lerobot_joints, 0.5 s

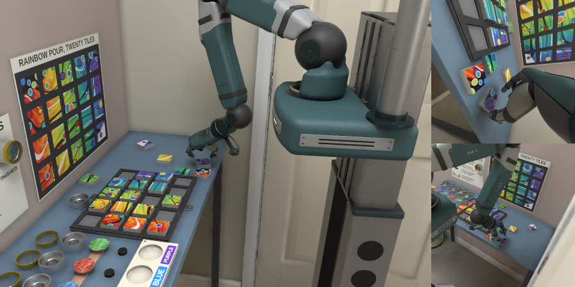R joints 34 63 140 -71 -47, 356 -220 39, 2 -55 -84, 100 3 0, 32, tips 15 14 124, 15 79 125, 6 44 74. Torso joints 778. Base. Camera 227 899 593, 7 -91 -41, -100 -9 2
{"j1.pos": 34.3, "j2.pos": 62.7, "j3.pos": 139.7, "j4.pos": -70.5, "j5.pos": -47.4, "grip.pos": 33, "thumb_x.pos": 14.9, "thumb_y.pos": 14.3, "thumb_z.pos": 124.2, "index_x.pos": 15.0, "index_y.pos": 79.2, "index_z.pos": 125.1, "middle_x.pos": 6.4, "middle_y.pos": 43.5, "middle_z.pos": 73.9, "t1.pos": 777.7, "forward.pos": 0.0, "left.pos": 0.0, "turn_left.pos": 0.0}

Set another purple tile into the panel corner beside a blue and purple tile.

{"j1.pos": 34.3, "j2.pos": 66.0, "j3.pos": 137.5, "j4.pos": -71.5, "j5.pos": -47.2, "grip.pos": 36, "thumb_x.pos": 14.9, "thumb_y.pos": 12.3, "thumb_z.pos": 124.2, "index_x.pos": 15.0, "index_y.pos": 81.2, "index_z.pos": 125.1, "middle_x.pos": 6.5, "middle_y.pos": 43.4, "middle_z.pos": 73.1, "t1.pos": 777.7, "forward.pos": 0.2, "left.pos": 0.0, "turn_left.pos": 0.0}
